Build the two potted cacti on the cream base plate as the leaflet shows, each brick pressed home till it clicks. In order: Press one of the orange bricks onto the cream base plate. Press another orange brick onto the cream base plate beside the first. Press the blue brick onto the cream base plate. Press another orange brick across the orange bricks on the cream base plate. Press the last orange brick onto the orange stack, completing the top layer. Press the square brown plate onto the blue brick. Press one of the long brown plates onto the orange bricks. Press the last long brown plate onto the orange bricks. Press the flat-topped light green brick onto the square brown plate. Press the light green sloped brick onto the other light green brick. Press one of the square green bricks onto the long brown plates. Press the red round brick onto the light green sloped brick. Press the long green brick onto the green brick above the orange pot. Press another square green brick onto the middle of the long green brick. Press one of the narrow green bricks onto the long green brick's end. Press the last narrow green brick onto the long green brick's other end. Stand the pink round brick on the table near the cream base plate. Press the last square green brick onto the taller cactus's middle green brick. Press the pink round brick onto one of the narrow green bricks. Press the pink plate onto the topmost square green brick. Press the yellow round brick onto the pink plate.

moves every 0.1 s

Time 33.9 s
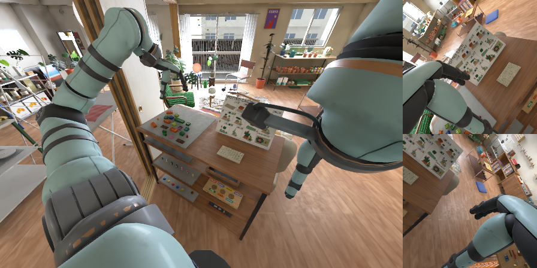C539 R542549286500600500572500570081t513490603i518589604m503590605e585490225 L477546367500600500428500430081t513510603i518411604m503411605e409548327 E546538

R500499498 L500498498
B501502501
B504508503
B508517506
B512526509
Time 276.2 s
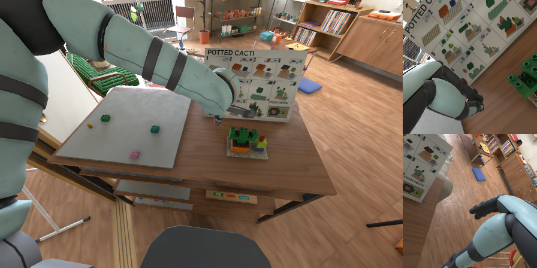C551 R603530314496600493552508585081t513490603i518589604m503590605e626516239 L516584334500600500489500401002t513470604i519463604m506449606e443507304 E507543

L537496491
L528501494
L517508496500501499500t501490497
L508511497
L502508498
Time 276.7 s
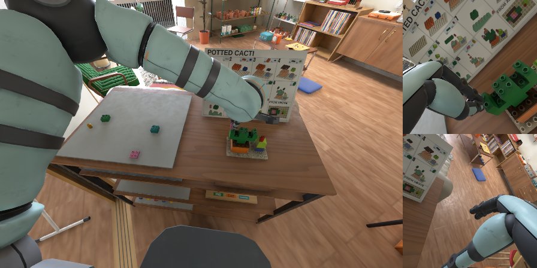C551 R603530314496600493552508585081t513490603i518589604m503590605e626516239 L527588332500600500488500401002t513471604i519463604m506449606e457510304 E507543

L499504499
L498502499
L499501499
L499500499
hold
hold
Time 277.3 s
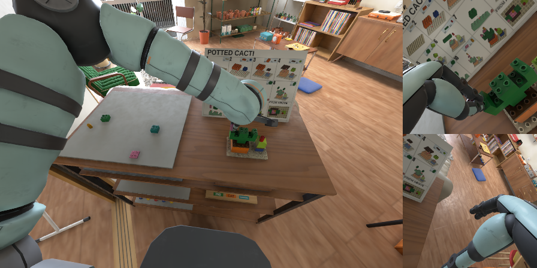C551 R603530314496600493552508585081t513490603i518589604m503590605e626516239 L527589332500600500488500401002t513471604i519463604m506449606e457511305 E507543

L498498498502500496500
L498498498504500491500
L498498499505500489500
L499498499505500489500
L499498498505500489500
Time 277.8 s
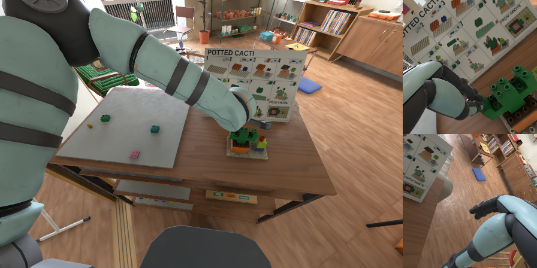C551 R603530314496600493552508585081t513490603i518589604m503590605e627516239 L528589332515599507489508401002t513471604i519463604m506449606e452512306 E507543

L499498498504501490500
L499498499502501494500
hold
hold
L499501499502499501500
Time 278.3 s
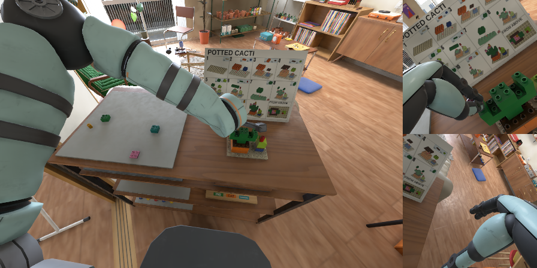C551 R603530314496600493552508585081t513490603i518589604m503590605e627516239 L528589332524596510489513402002t513471604i519463604m506449606e449514307 E507543

L498502499505498501500t502490497m499509496
L499502499505499502500
L499502499504499502500
L499503499503499501500
L499503499
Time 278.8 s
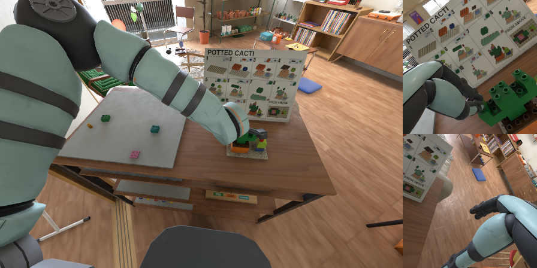C551 R603530314496600493552508585081t513490603i518589604m503590605e626516239 L528591332521596518491520403002t514470604i519463604m505449605e453514307 E507543

hold
L499500499
L499500499
L498500500
L497500499
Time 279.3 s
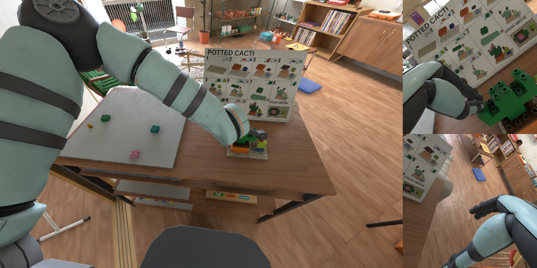C551 R603530314496600493552509585081t513490603i518589604m503590605e626516239 L528591332521596518491520403002t514470604i519462604m505450605e453515307 E507543

hold
L498500498
L499500498
L500502498
L500503499t499491497i499500499
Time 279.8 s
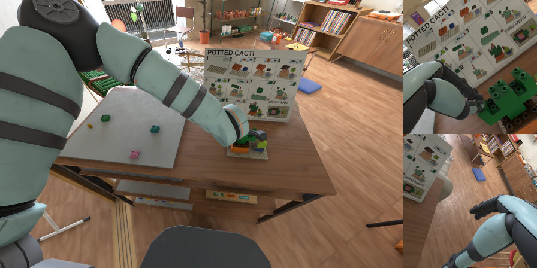C551 R603530314496600493552508585081t513490603i518589604m503590605e627516239 L528592332521596518491520403000t514469604i519462604m505452604e453515307 E507543

L499502500t500489497i499501499m500504499
Li499502499m500500501
L498500499
Lt501496499i500501500m500498501
L499498499
